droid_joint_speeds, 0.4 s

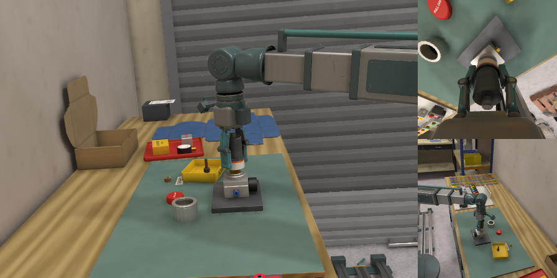R joints 29 94 73 73 0 -94 -168, 579 -290 111, 0 0 -100, -65 -76 0, 45. Torso joints 668. Camera 557 742 447, 7 -96 -26, -100 -5 -8

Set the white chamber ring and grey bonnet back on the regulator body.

[0.00, -0.04, -0.001, -0.001, 0.00, 0.04, 0.00, 0.64, 0.000]
